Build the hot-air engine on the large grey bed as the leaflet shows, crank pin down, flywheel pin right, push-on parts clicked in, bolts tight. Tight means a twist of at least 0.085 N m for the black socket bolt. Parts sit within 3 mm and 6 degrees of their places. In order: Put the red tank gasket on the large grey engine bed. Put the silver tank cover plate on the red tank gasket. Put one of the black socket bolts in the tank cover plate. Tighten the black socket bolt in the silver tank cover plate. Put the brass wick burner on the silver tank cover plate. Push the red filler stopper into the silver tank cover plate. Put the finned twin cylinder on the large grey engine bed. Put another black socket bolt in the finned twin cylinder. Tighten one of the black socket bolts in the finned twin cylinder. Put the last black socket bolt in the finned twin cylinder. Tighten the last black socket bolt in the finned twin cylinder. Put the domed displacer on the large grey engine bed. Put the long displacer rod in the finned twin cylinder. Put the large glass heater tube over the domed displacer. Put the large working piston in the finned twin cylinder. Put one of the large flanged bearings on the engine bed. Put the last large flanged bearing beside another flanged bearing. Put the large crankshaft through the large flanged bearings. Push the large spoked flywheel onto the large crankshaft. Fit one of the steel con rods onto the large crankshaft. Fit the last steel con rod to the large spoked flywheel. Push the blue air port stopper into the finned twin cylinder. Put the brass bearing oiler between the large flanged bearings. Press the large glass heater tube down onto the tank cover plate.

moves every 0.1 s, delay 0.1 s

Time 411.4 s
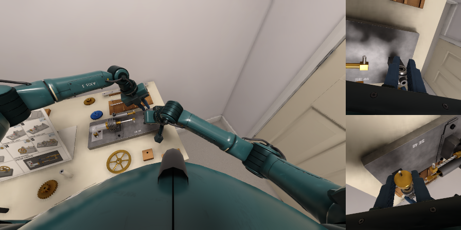C550 R478625342451577542413462469031e570597286 L472624361532594511589467530015e408555299 E500550

hold
L500501499
hold
L500500499500500500500
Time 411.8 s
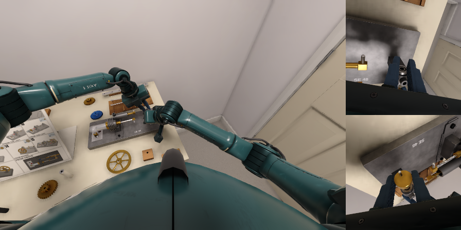C550 R478625342451577542413462469031e570597286 L473625361532594511589466530015e408556299 E500550

hold
R500500501
R498499505
R497499509
R496500511
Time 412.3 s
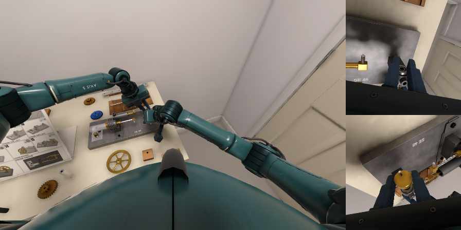C550 R478625343451577542413462469031e570597287 L473625361532594511589466530015e408556299 E500550

R496500512
R496499510 L501500499
R497499508
R498500506
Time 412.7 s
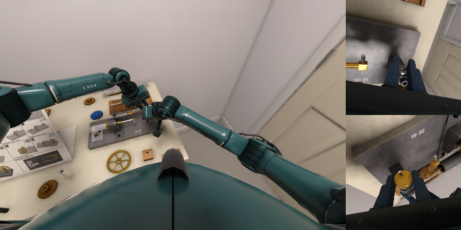C550 R476625348452577542413462469031e567595289 L473625361532594511589467530015e408556299 E500550

R499500504
hold
hold
R500500500
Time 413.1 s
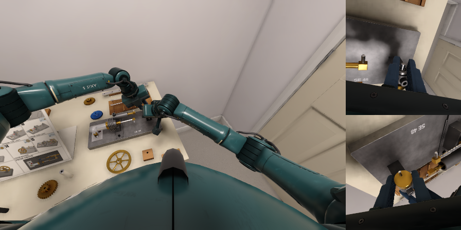C550 R476625350451577542413462469031e566595289 L473625361531594511589467530015e408556299 E500550

hold
R500500500500500500513
hold
hold
hold
